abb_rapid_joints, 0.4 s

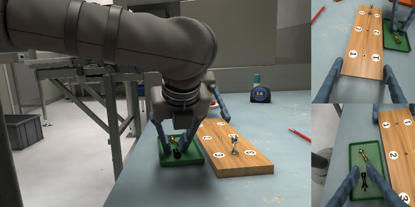R joints 70 2 -82 28 -99 94 54, 623 25 802, -26 51 -82, 89 45 0, 17. L joints 36 31 -25 69 -126 85 -87, 657 224 802, 28 -65 -71, -92 -40 0, 101. Camera 778 -446 1009, -37 90 -22, 93 37 -7
T_ROB_R: MoveAbsJ [70.2,1.7,-81.8,28.1,-98.6,93.7,54.1], vmax, fine, tool0;
T_ROB_R: g_MoveTo 17.1;
T_ROB_L: MoveAbsJ [36.4,30.8,-25.2,68.6,-126.4,84.7,-87.0], vmax, fine, tool0;
T_ROB_L: g_MoveTo 100.5;

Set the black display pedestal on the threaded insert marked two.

T_ROB_R: MoveAbsJ [74.7,4.0,-90.4,45.6,-110.2,88.5,76.3], vmax, fine, tool0;
T_ROB_R: g_MoveTo 23.1;
T_ROB_L: g_MoveTo 91.0;
